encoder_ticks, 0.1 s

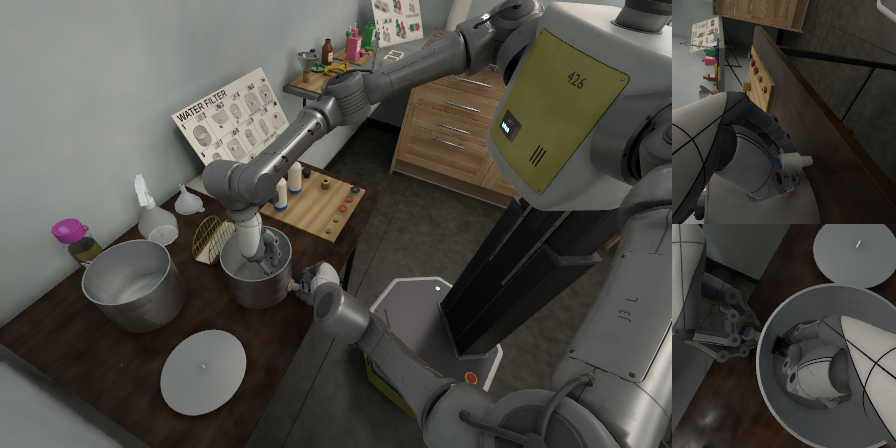R joints 66 13 -66 60 83 -86 3, 604 12 97, -59 -36 -73, 32 72 -61, 0, tips 27 86 101, 31 118 132, 5 43 70, -11 40 63. L joints 53 53 -101 102 9 3 -13, 555 92 45, 60 -31 -74, 49 87 3, 13, tips 16 -36 134, 25 -67 135, 7 -63 134, -11 -47 60. Torso joints 784. Base. Camera 572 485 710, -13 -67 -73, -99 10 9
2795,2195,1300,2728,2997,1075,2078,0,27,86,101,31,118,132,5,43,70,-11,40,63,2655,2653,903,3203,2156,2081,1901,13,16,-36,134,25,-67,135,7,-63,134,-11,-47,60,784,0,0,2048

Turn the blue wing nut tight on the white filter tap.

2798,2187,1299,2715,2996,1076,2074,0,28,85,102,30,123,130,6,43,69,-11,40,63,2655,2654,903,3206,2155,2080,1901,0,14,-62,124,23,-49,128,7,-56,130,-11,-47,60,784,0,0,2048
